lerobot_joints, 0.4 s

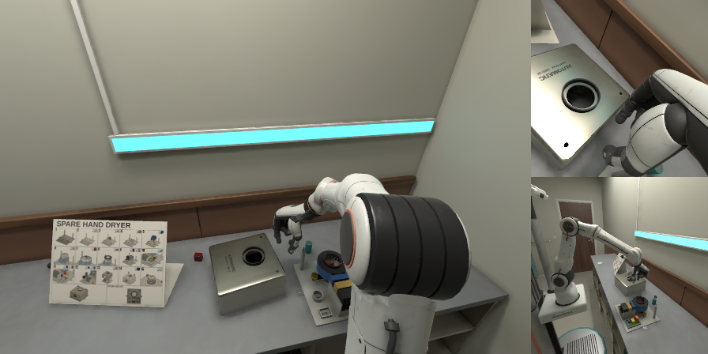R joints 22 13 107 27 54 -83, 607 -82 173, -9 11 -99, 92 40 -4, 25, tips 21 34 176, 21 99 178, 9 62 105, -14 57 94, -30 55 84. Torso joints 541. Base. Camera 30 134 776, 86 -21 -47, -24 -97 0
{"j1.pos": 21.9, "j2.pos": 12.9, "j3.pos": 107.4, "j4.pos": 27.3, "j5.pos": 54.2, "j6.pos": -83.0, "grip.pos": 18, "thumb_x.pos": 20.8, "thumb_y.pos": 34.0, "thumb_z.pos": 176.4, "index_x.pos": 21.5, "index_y.pos": 99.0, "index_z.pos": 177.9, "middle_x.pos": 8.9, "middle_y.pos": 61.7, "middle_z.pos": 105.1, "ring_x.pos": -14.1, "ring_y.pos": 56.8, "ring_z.pos": 94.2, "little_x.pos": -30.1, "little_y.pos": 55.2, "little_z.pos": 84.4, "t1.pos": 540.9, "forward.pos": 0.0, "left.pos": 0.0, "turn_left.pos": 0.0}

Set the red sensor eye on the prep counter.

{"j1.pos": 12.8, "j2.pos": 20.6, "j3.pos": 97.8, "j4.pos": 27.0, "j5.pos": 59.3, "j6.pos": -85.9, "grip.pos": 18, "thumb_x.pos": 21.0, "thumb_y.pos": 33.7, "thumb_z.pos": 176.4, "index_x.pos": 21.2, "index_y.pos": 99.2, "index_z.pos": 177.9, "middle_x.pos": 9.0, "middle_y.pos": 61.5, "middle_z.pos": 104.5, "ring_x.pos": -14.2, "ring_y.pos": 56.7, "ring_z.pos": 94.2, "little_x.pos": -30.4, "little_y.pos": 55.1, "little_z.pos": 84.5, "t1.pos": 540.9, "forward.pos": 0.2, "left.pos": 0.0, "turn_left.pos": 0.0}
